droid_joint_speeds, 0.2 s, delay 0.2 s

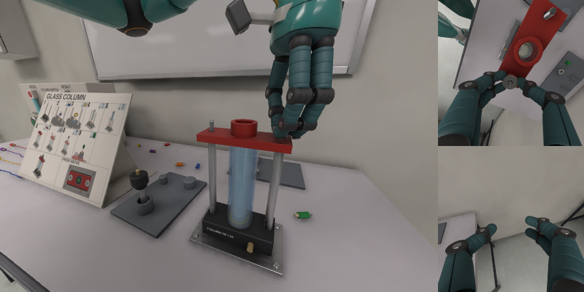R joints 61 83 -36 117 55 -55 139, 593 -293 1106, 84 15 -53, 18 -98 0, 48, tips 0 -33 145, 12 32 146, -12 32 147. L joints 89 62 -58 121 98 -98 -51, 380 153 1012, -1 1 -100, 64 77 0, 16, tips 0 17 145, 12 -16 147, -12 -15 147. Torso joints 469. Base. Head 46 21. Camera 172 66 1059, 65 67 -36, 72 -70 0

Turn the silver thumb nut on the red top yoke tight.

[0.00, 0.00, 0.00, 0.00, 0.00, 0.00, 0.00, 0.62, 0.000, 0.000, 0.000, 0.000, 0.000, 0.000, 0.000, 0.000, 0.000, -0.09, -0.05, 0.12, 0.01, -0.05, -0.11, -2.09, 0.99, 0.000, 0.000, 0.000, 0.000, 0.000, 0.000, 0.000, 0.000, 0.000, 0.000, 0.000, 0.000, 0.00, 0.00, 0.00]
